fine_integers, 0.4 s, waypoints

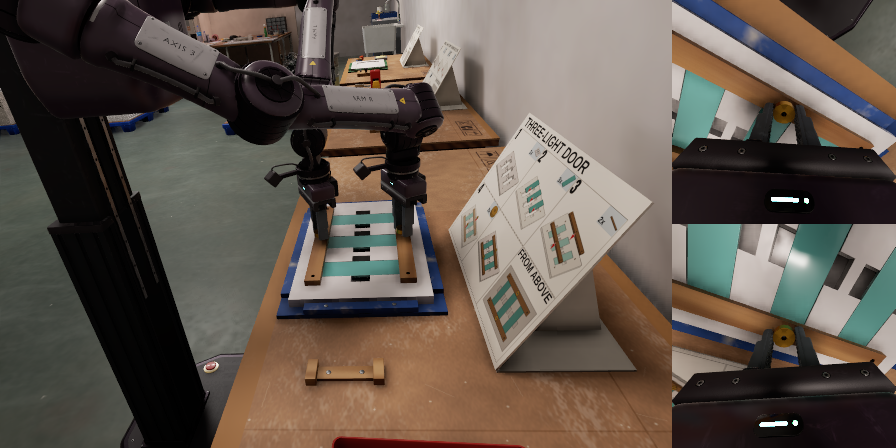R 526 33 48, -1 0 -100, -41 91 1, 27. L 347 37 49, 0 0 -100, -41 91 0, 27. Base. Camera 465 -772 489, -9 88 -46, 99 5 -9
52565,3338,4845,6545,-30634,-56,2741,34740,3709,4864,6554,-30693,17,2661,0,0,0

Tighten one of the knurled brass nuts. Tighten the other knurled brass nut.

52674,3259,4717,6468,-30641,-78,3744,34722,3652,4809,6604,-30667,32,3662,-2,-13,-1
